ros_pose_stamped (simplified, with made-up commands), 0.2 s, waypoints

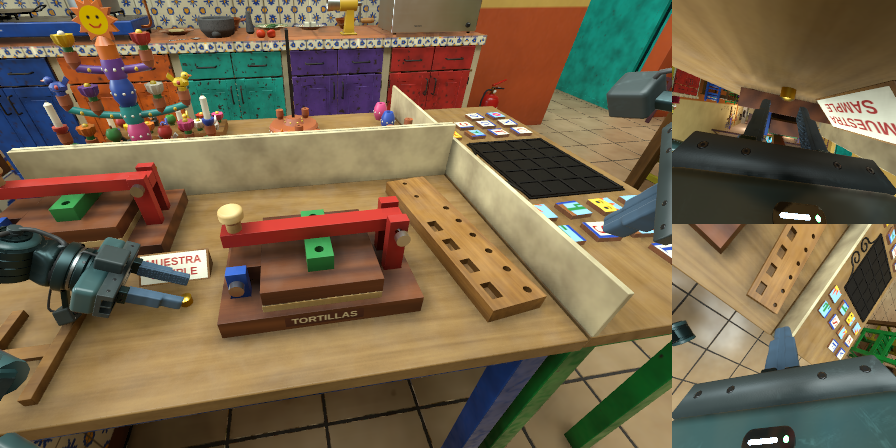R 450 -158 229, 51 9 -85, 86 -9 51, 0. L 340 381 34, 42 -76 -49, 88 48 -1, 38. Base. Head 20 38. Camera 110 29 426, 74 27 -61, 34 -94 0
right_pose: {position: {x: 0.4497, y: -0.1580, z: 0.2292}, orientation: {x: 0.703, y: 0.658, z: 0.225, w: 0.149}}
right_gripper: {position: 0.0000}
left_pose: {position: {x: 0.3403, y: 0.3810, z: 0.0337}, orientation: {x: 0.440, y: 0.744, z: -0.259, w: 0.432}}
left_gripper: {position: 0.0380}
base: {forward: 0.0000, left: 0.0000, turn_left: 0.000}
head: {pan: 0.346, tilt: 0.659}

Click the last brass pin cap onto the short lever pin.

right_pose: {position: {x: 0.4499, y: -0.1579, z: 0.2291}, orientation: {x: 0.703, y: 0.658, z: 0.225, w: 0.149}}
left_pose: {position: {x: 0.3405, y: 0.3822, z: 0.0203}, orientation: {x: 0.440, y: 0.744, z: -0.258, w: 0.431}}
base: {forward: 0.0001, left: -0.0002, turn_left: 0.000}
head: {pan: 0.345, tilt: 0.659}
